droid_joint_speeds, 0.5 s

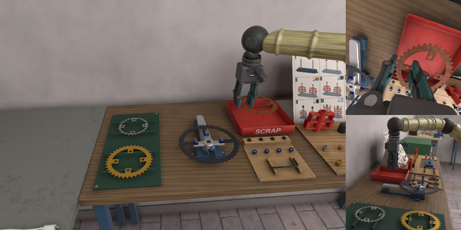R joints 123 39 64 88 116 86 -127, 813 -222 105, 0 2 -100, -18 -98 -2, 38. Torso joints 431. Camera 119 229 558, 81 -20 -55, -25 -97 -2

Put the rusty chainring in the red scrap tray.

[-0.07, 0.05, -0.06, -0.04, -0.06, -0.08, -0.10, 0.74, 0.003]
